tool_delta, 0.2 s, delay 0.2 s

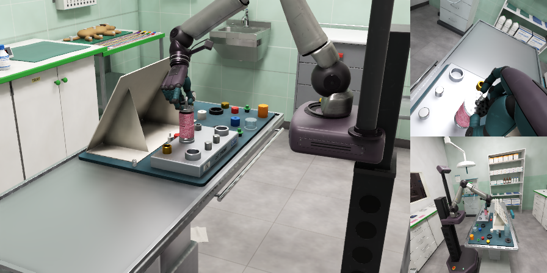R -56 474 1405, 25 96 -12, -42 -1 -91, 26, tips 16 19 107, 17 74 108, 6 45 63, -10 43 56, -22 42 51. Base. Camera 635, 0 37 93, 100 0 0

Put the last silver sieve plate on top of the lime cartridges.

R498500507499499500485t500505499i501495498m500500500r500500500l501499501 B500500500
